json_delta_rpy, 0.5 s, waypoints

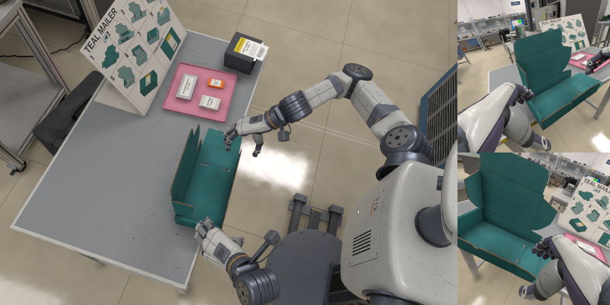R 472 -182 91, 3 31 -95, 100 7 5, 70, tips 15 4 125, 21 89 125, 4 90 125, -13 90 122, -28 93 108. L 448 82 124, 3 -49 -87, -98 15 -12, 89, tips 15 5 124, 21 -99 126, 4 -99 126, -12 -100 122, -27 -97 106. Base. Camera 435 288 994, 7 -44 -89, -95 -30 7

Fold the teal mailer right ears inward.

{"right": {"position": {"x": -4.1, "y": -20.1, "z": -54.1}, "rotation": {"roll": 1.7, "pitch": -0.1, "yaw": -0.4}, "grip": 0.56, "thumb": {"thumb_x": -0.1, "thumb_y": 8.1, "thumb_z": 0.1}, "index": {"index_x": 0.0, "index_y": -8.2, "index_z": 0.1}, "middle": {"middle_x": 0.0, "middle_y": -9.0, "middle_z": 0.1}, "ring": {"ring_x": 0.0, "ring_y": -9.3, "ring_z": 0.0}, "little": {"little_x": 0.2, "little_y": -9.6, "little_z": 1.1}}, "left": {"position": {"x": 0.8, "y": -71.1, "z": -18.3}, "rotation": {"roll": 18.0, "pitch": -0.7, "yaw": 8.2}, "grip": 0.96, "thumb": {"thumb_x": 0.1, "thumb_y": 1.5, "thumb_z": -0.3}, "index": {"index_x": -0.1, "index_y": -1.0, "index_z": 0.1}, "middle": {"middle_x": 0.1, "middle_y": -1.4, "middle_z": -0.1}, "ring": {"ring_x": 0.1, "ring_y": -1.1, "ring_z": -0.1}, "little": {"little_x": -0.3, "little_y": -3.4, "little_z": -1.0}}, "base": {"forward": 0.0, "left": -0.1, "turn_left": 0.0}}
